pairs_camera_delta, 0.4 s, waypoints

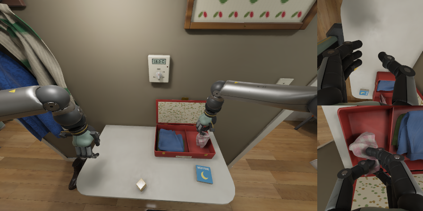R 280 160 671, 1 77 64, -100 -3 4, 0, tips 0 1 140, 23 1 144, 0 17 150, -23 0 144. L -311 210 514, 0 77 64, 5 -64 77, 34, tips 0 26 145, 23 -25 147, 0 -25 147, -23 -25 146. Base. Camera 714, 0 -77 -64

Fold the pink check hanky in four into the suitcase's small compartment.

R: position x=+0 y=+0 z=+0 thumb thumb_x=+0 thumb_y=+3 thumb_z=-1 index index_x=+0 index_y=-1 index_z=-1 middle middle_x=+0 middle_y=-17 middle_z=-6 ring ring_x=+0 ring_y=-1 ring_z=-1 | L: position x=+0 y=+0 z=+0 grip=+1 thumb thumb_x=+0 thumb_y=-1 thumb_z=+0 index index_x=+0 index_y=+0 index_z=+0 middle middle_x=+0 middle_y=+0 middle_z=+0 ring ring_x=+0 ring_y=+0 ring_z=+0 | base forward=+0 left=+0 turn_left=+0.0
